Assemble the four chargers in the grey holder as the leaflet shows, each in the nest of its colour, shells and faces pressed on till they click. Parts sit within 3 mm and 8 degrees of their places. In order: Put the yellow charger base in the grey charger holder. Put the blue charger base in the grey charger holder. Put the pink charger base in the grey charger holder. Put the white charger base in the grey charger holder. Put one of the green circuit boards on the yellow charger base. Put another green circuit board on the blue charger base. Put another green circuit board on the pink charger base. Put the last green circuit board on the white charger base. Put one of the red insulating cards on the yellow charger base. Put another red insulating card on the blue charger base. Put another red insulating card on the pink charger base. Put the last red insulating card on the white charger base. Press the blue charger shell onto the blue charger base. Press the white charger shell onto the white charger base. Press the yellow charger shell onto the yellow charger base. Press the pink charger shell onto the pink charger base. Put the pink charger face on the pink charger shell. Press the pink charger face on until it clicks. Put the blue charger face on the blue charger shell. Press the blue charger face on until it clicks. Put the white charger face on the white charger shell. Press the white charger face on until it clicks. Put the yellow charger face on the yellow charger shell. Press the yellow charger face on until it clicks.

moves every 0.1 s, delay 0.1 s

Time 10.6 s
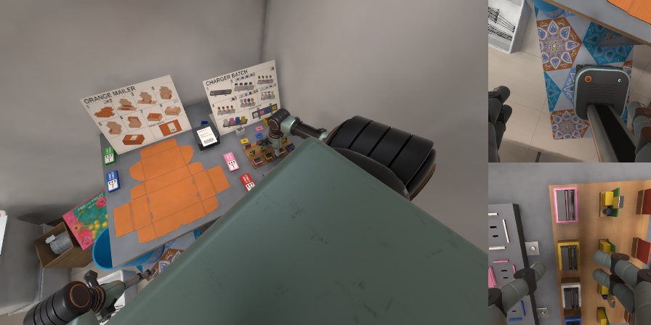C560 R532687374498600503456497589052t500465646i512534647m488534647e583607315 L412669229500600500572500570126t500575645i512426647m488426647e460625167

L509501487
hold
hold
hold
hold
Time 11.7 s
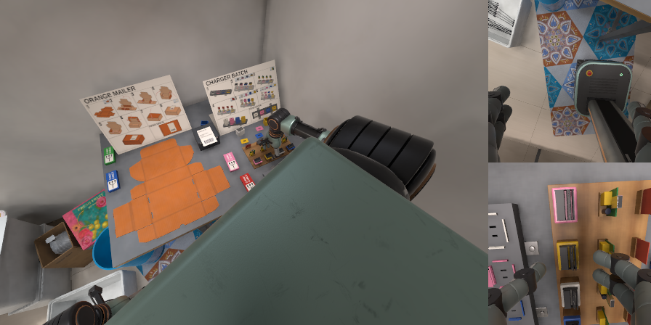C560 R532686374498600503456497589052t500465646i512534647m488534647e583607315 L417669222500600500572500570126t500575645i512426647m488426647e462621158

hold
R499505499t500509500i500491500m500491500 L500501499
R499513499t500512500i500488500m500488500
R500517500t500512500i500487500m500487500
R500516500t500513500i500487500m500487500
R500511500t500503499i500498499m500498499
Rt500507498i500495498m500495498
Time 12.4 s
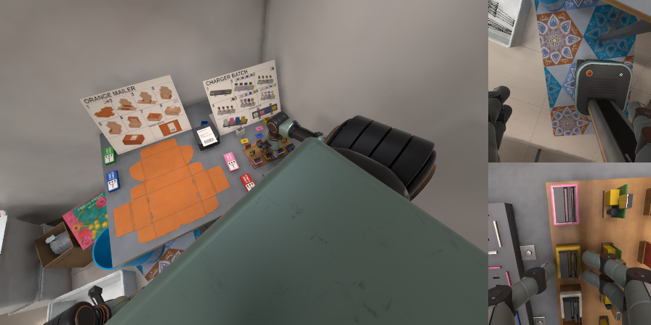C560 R532692374498600503455497589025t500478646i512520647m488520647e579610313 L417669222500600500572500570126t500575645i512426647m488426647e462621158

Rt500501500i500499500m500499500
Rt500505500i500496500m500496500
Rt500506498i500495499m500495499
Rt500507497i500494498m500494498
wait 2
R500498499m500495499
R500492499i500495499
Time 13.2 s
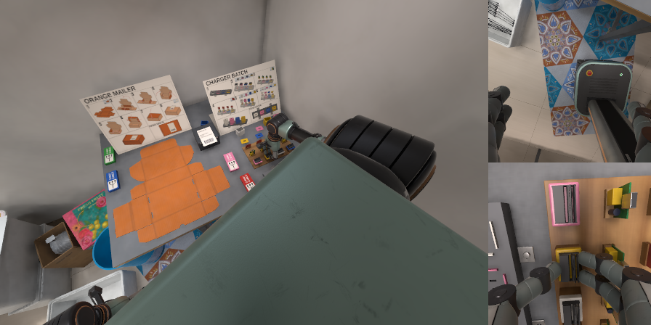C560 R532693374498600503455497589017t500483645i512517646m488517646e579611313 L417669222500600500572500570126t500575645i512426647m488426647e462621158

R500483500
R500477500
R500476500
R500481500
R500486499
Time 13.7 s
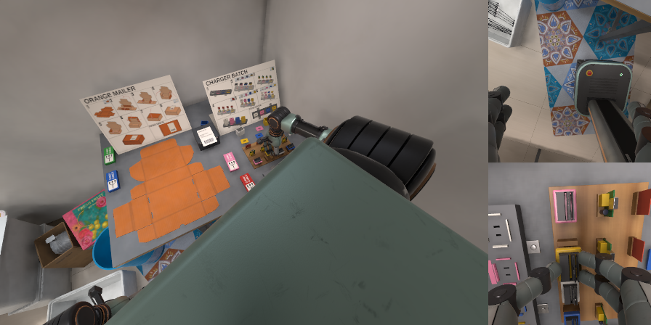C560 R532683374498600503456496589017t500483645i512517646m488517646e584605315 L417669222500600500572500570126t500575645i512426647m488426647e462621158

R500488499
R500491499
hold
hold
hold
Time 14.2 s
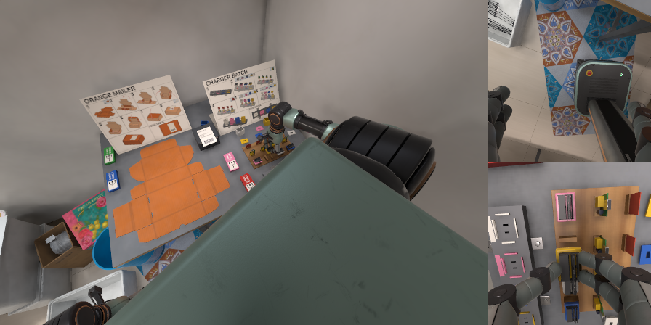C560 R532679374498600503455497589017t500483645i512517646m488517646e587601318 L417669222500600500572500570126t500575645i512426647m488426647e462621158

B500499496
B501497483
B503493465
R501501500 B504489449
R501502501500500500500 B505487438
B505486433
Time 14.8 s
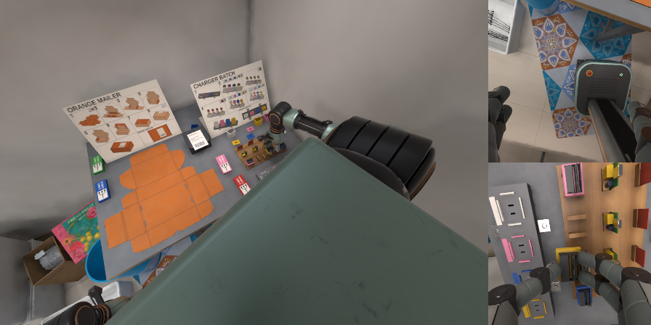C560 R532678374498600503456496589017t500483645i512517646m488517646e587601318 L417670222500600500572500570126t500575645i512426647m488426647e462621158

B505486435
B504488443
B503491456
B501495475
hold
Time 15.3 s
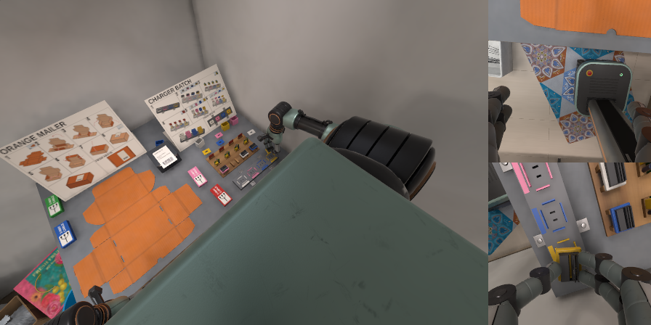C560 R532679374498600503455497589017t500483645i512517646m488517646e587601317 L416669222500600500572500570126t500575645i512426647m488426647e462621158

hold
hold
hold
hold
hold
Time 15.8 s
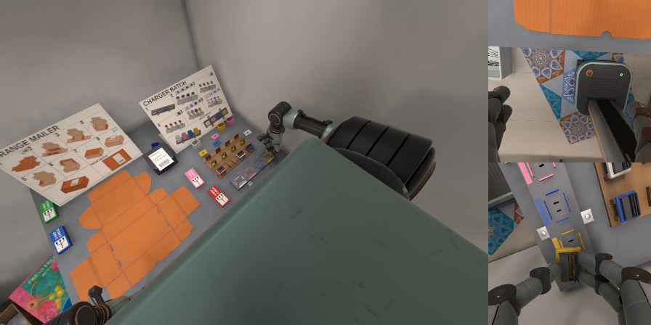C560 R532678374498600503455496589017t500483645i512517646m488517646e587601318 L417669222500600500572500570126t500575645i512426647m488426647e462621158

hold
hold
R498511500500491500500
R497521502500482500500
R496526502500478500500
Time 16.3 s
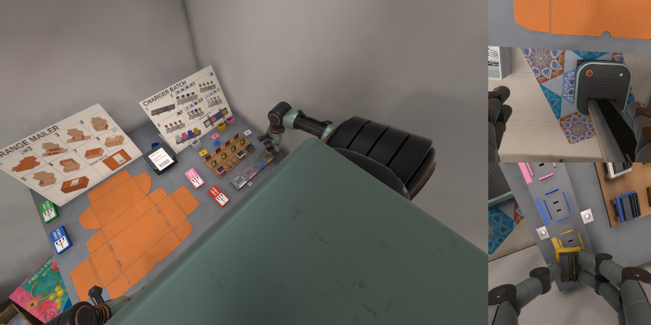C560 R532680374498600503452496588017t500483645i512517646m488517646e586602317 L417669222500600500572500570126t500575645i512426647m488426647e462621158

R496523502501480500500
R497515501501488500500
R499506500
R500501500500499500500
hold
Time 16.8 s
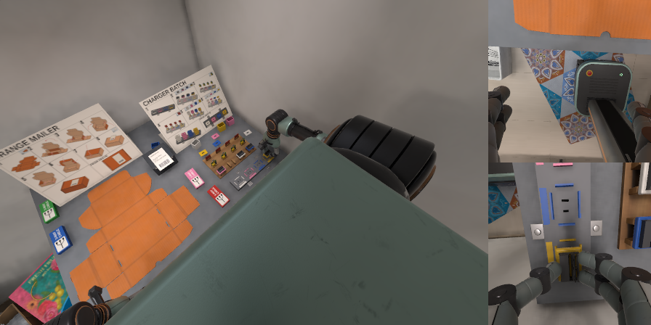C560 R530689375497600503431496572017t500483645i512517646m488517646e580609314 L417669222500600500572500570126t500575645i512426647m488426647e462621158

hold
R500501499
R500503499501500501500
R499504499
R499506499501500501500
R500507499
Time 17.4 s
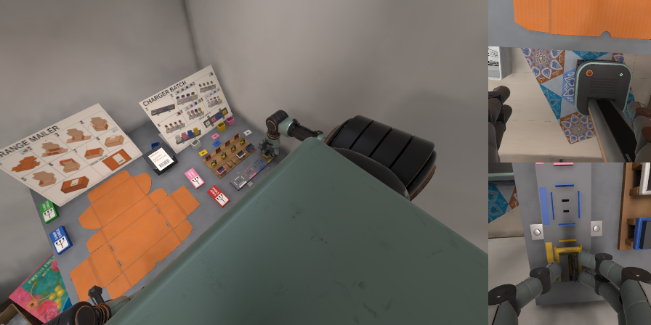C560 R530689375497600503430495571017t500483645i512517646m488517646e580609314 L417669222500600500572500570126t500575645i512426647m488426647e462621158

R500507499
R500506500
R500506500
R500507500t500505499i500494498m500494498
R500507499
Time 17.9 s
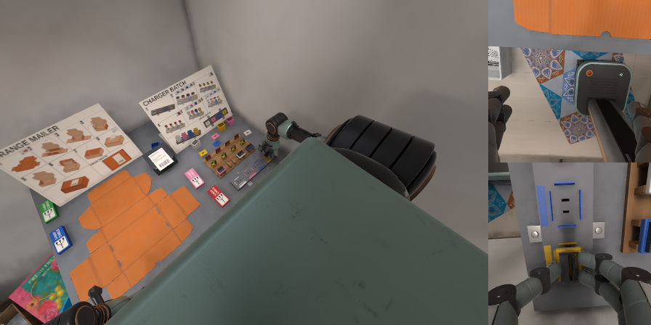C560 R530693375496600504430495571017t500483645i512517646m488517646e578611313 L417669222500600500572500570126t500575645i512426647m488426647e462621158

R500506499
hold
hold
R500501500
hold
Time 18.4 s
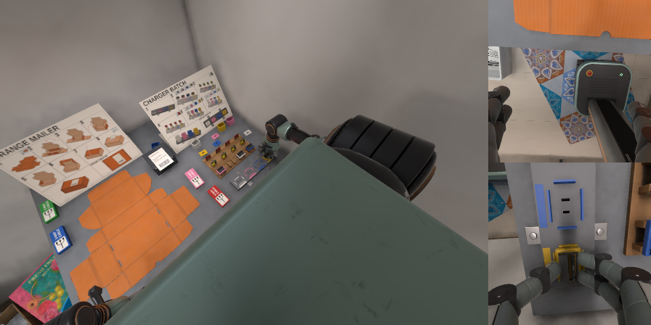C560 R530694375496600504430495571017t500482645i512516646m488516646e577612312 L417669222500600500572500570126t500575645i512426647m488426647e462621158

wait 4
Rt500504499i500497499m500497499
R500500499t500501500i500499500m500499500
Rt500499500i500501500m500501500
R500500500t500497500i500503500m500503500
Rt500496500i500504500m500504500
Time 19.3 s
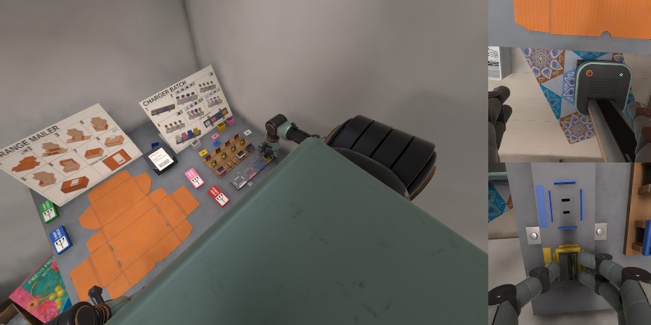C560 R530694375496600504430495572019t500481646i512517646m488517646e577612312 L417669222500600500572500570126t500575645i512426647m488426647e462621158

R500498500t500494500i500507500m500507500
R500491499t500487500i500514500m500514500
R499482500t500488500i500513500m500513500
R495480503
R488484507
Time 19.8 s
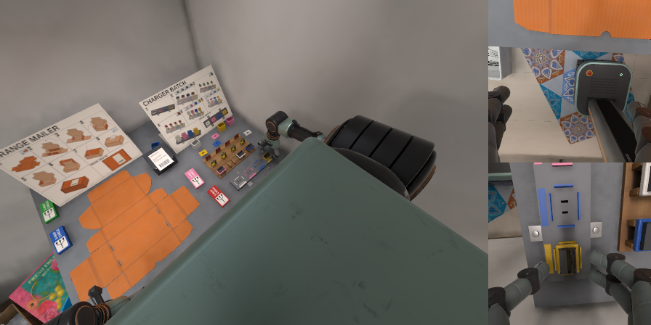C560 R529689375496600504430494571046t500467646i512531647m488531647e580610313 L417669222500600500572500570126t500575645i512426647m488426647e462621158

R476490515i500502500m500502500
R466496521499500499500
R461500523
R461502522
R469504518500500499500
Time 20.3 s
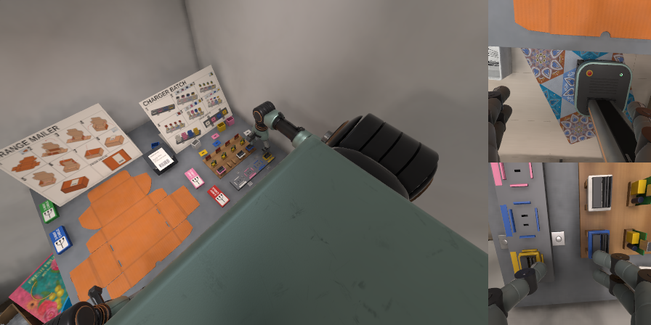C560 R515685384497600503430496572051t500465646i512534647m488534646e565615318 L417669222500600500572500570126t500575645i512426647m488426647e462621158

R478505512
R489504506
hold
hold
hold
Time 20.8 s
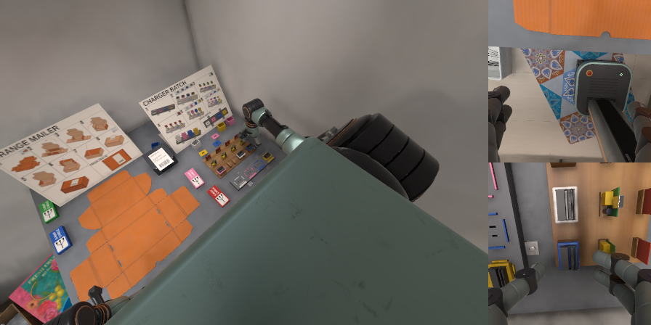C560 R507687388498600502430497572051t500465646i512534647m488534646e551617321 L417669222500600500572500570126t500575645i512426647m488426647e462621158

R500509500t500509500i500492500m500492500
R499516500t500512500i500488500m500488500
R499517499t500513500i500488500m500488500
R500513499500501500500t500513500i500488500m500488500
R500508499t500503499i500499500m500499500
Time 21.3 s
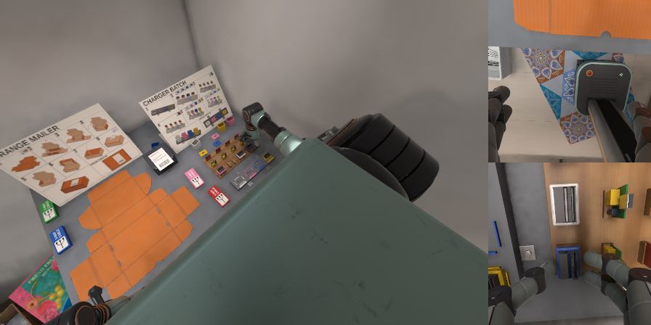C560 R507692388498600502430497572028t500478646i512522647m488522647e549617321 L417669222500600500572500570126t500575645i512426647m488426647e462621158

Rt500506498i500496499m500496499
Rt500505498i500496499m500496499
hold
Rt500504499
Rt500506498i500496499m500496499
Ri500496499m500496499
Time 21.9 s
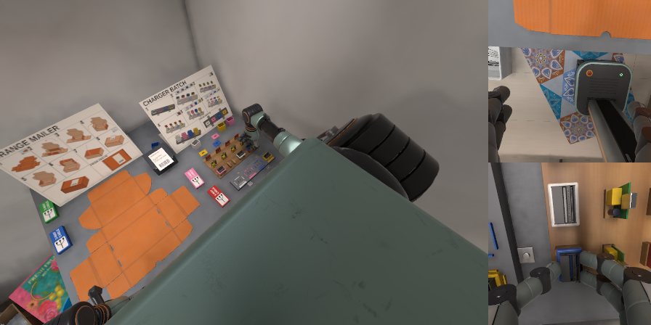C560 R507693388498600503431496572018t500483645i512518646m488518646e548618321 L417669222500600500572500570126t500575645i512426647m488426647e462621158

R501500499
R501495500
R501488500
R500480500
R501476498
R504479491
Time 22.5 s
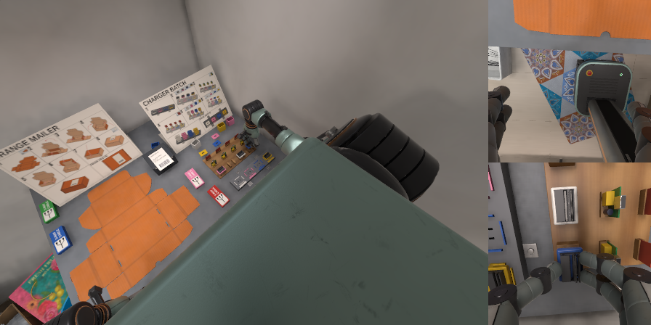C560 R507687388498600503431496572017t500483645i512518646m488518646e550617321 L417669222500600500572500570126t500575645i512426647m488426647e462621158

R508487480
R515495467
R518500457
R521504452
R519508455
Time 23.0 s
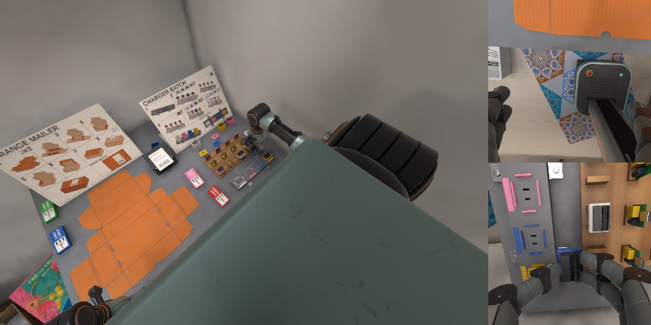C560 R513682374498600503431496572017t500483645i512518646m488518646e565617315 L417669222500600500572500570126t500575645i512426647m488426647e462621158

R512516470
R506522484
R501516496
R500507499
Rt500503499i500497499m500497499
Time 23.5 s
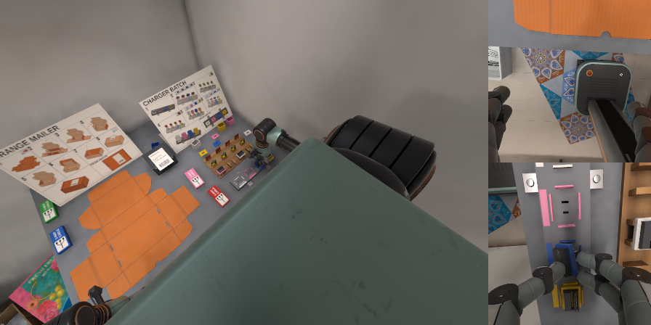C560 R518689363498600503431496572011t500487643i512515646m488516646e574617306 L417669222500600500572500570126t500575645i512426647m488426647e462621158

Rt500502500i500497500m500497500
Rt500495502i500502501m500502501
Rt500498501i500500501m500500501
Rt500496502i500502501m500502501
R500499500
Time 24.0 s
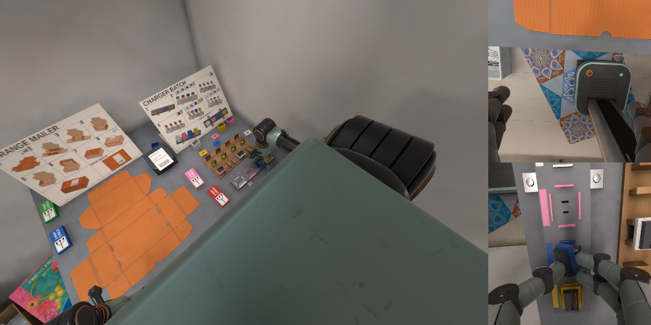C560 R517689363498600502431497572011t500486644i512515646m488515646e574617306 L417669222500600500572500570126t500575645i512426647m488426647e462621158

R501491499t500492502i500507501m500507501
R502487498501497500500t500484501i500515501m500515501
R502490498505489501500t500480500i500519500m500519500
R503496498508480503500
R503499498511474504500
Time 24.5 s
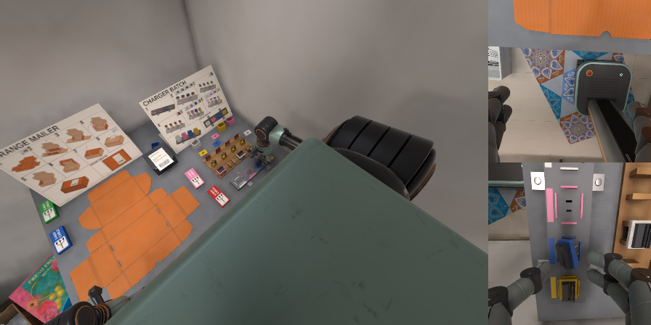C560 R518685363496600507424493565044t500468646i512530647m488530647e577615306 L417669222500600500572500570126t500575645i512426647m488426647e462621158

R503500498512470504500
R503501497513470504500
R503502498513469504500
R504502498513469505500
R503502498513469505500
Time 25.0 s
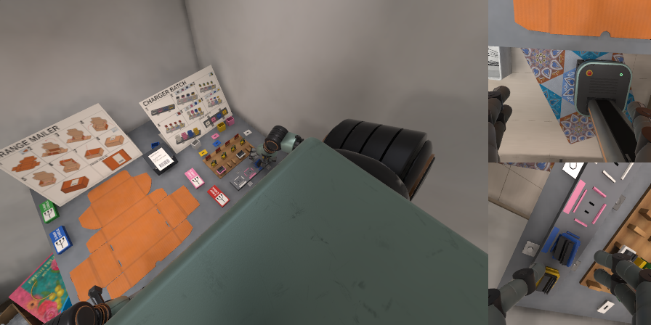C560 R519684362481596522403478514054t500464645i512535647m488535647e589607303 L417669222500600500572500570126t500575645i512426647m488426647e462621158

R504502498513469504500
R503503499513469504500
R504503499513469504500
R503503499513470504500
R503502499512472504500
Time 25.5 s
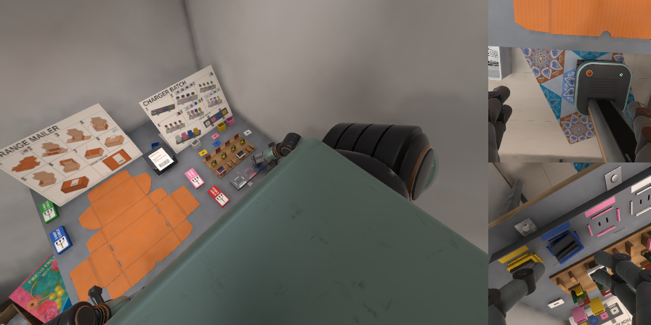C560 R520685362460588527414474456054t500464645i512535647m488535647e599597304 L417669222500600500572500570126t500575645i512426647m488426647e462621158

R503503499511474504500
R502505500508480503500
R502509500505488502500
R501507499503494501500
R501504499
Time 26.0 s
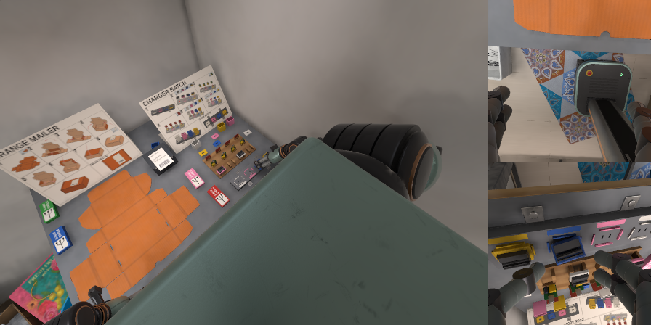C560 R521687361446581523436479426054t500464645i512535647m488535647e601595304 L417669222500600500572500570126t500575645i512426647m488426647e462621158

hold
hold
Ri500501500m500496501
Rm500493499
Rm500493499
Rm500493499
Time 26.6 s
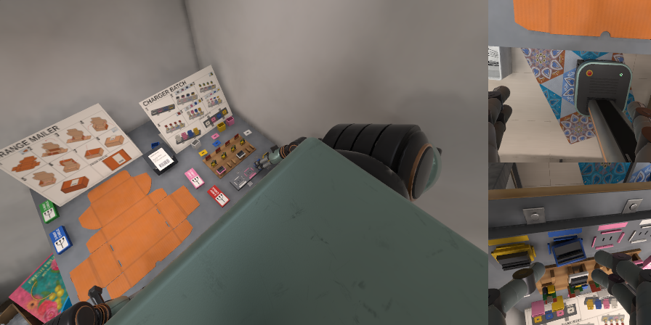C560 R521687361446581523437479426052t500464645i512536647m488531646e601595304 L417669222500600500572500570126t500575645i512426647m488426647e462621158

Rm500493499
Rm500493498
Rm500493498
Rm500493498
Rm500494498
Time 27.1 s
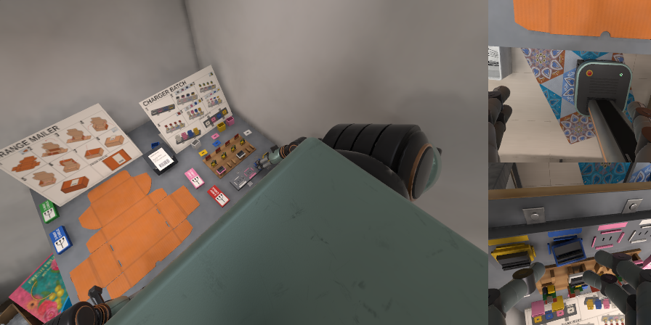C560 R521687361446581523437479426048t500464645i512536647m488521644e601595304 L417669222500600500572500570126t500575645i512426647m488426647e462621158

Rm500494498
Rm500494498
Rm500494498
Rt500493500m500494497
Rm500494497
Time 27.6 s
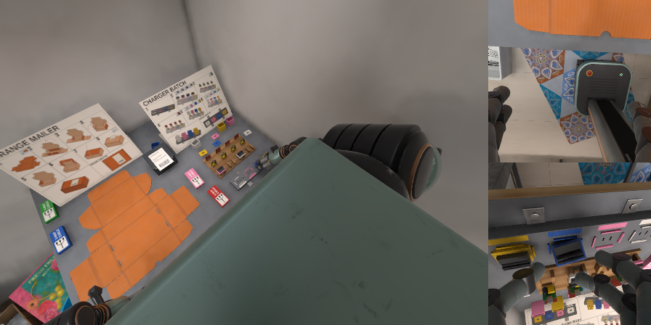C560 R521687361446581523437479426043t500463645i512536647m488512641e601595304 L417669222500600500572500570126t500575645i512426647m488426647e462621158

Rt500494500m500494497
Rm500494497
Rm500494497
Rm500494497
Rm500494497
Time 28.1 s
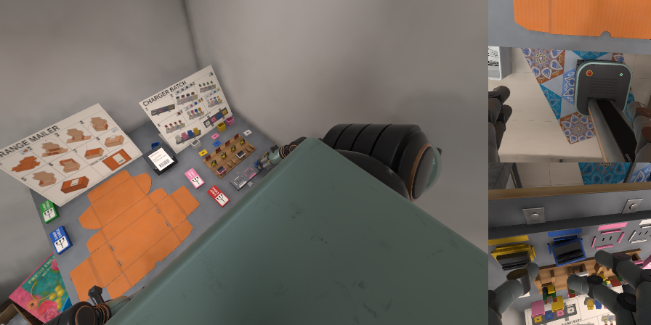C560 R521687361446581523437479426046t500457645i512536647m488503637e601595304 L417669222500600500572500570126t500575645i512426647m488426647e462621158

Rm500495497
Rm500495496
Rm500495496
Rm500495496
Rm500495496
